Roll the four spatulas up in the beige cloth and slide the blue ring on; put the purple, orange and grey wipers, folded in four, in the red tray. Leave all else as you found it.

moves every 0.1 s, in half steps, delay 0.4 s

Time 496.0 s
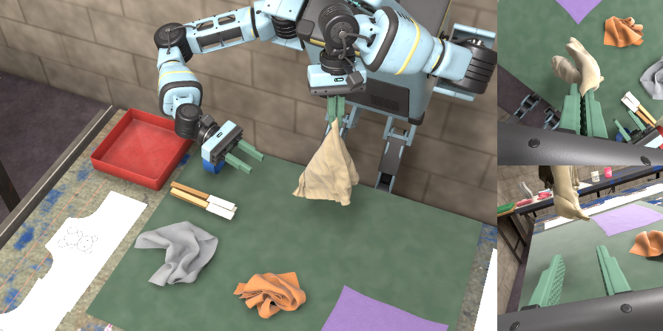C549 R500789500580514442442500419040e440778608 L541733479501597474400499493003e611713498

hold
hold
hold
hold
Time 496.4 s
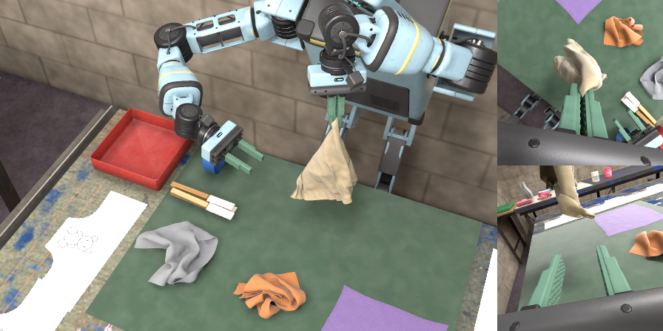C549 R500789500580514442442500419040e440778608 L541733479501597474400499493003e611713498

hold
hold
hold
hold
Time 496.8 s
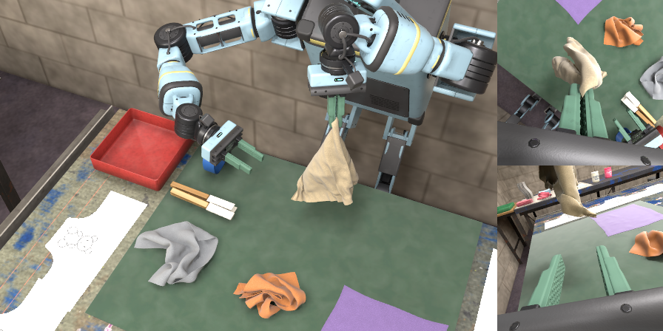C549 R500789500580514442442500419040e440778608 L541733479501597474400499493003e611713498

hold
hold
hold
hold
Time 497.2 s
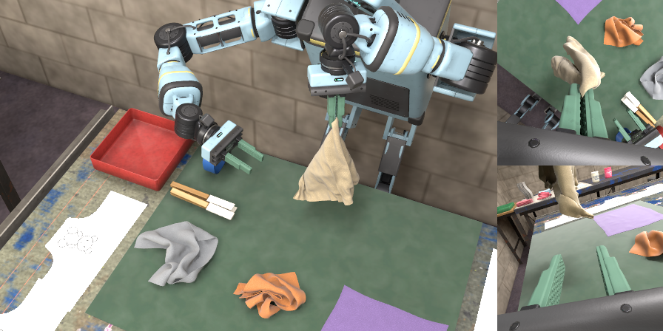C549 R500789500580514442442500419040e440778608 L541733479501597474400499493003e611713498

hold
hold
hold
R512500484500498500506
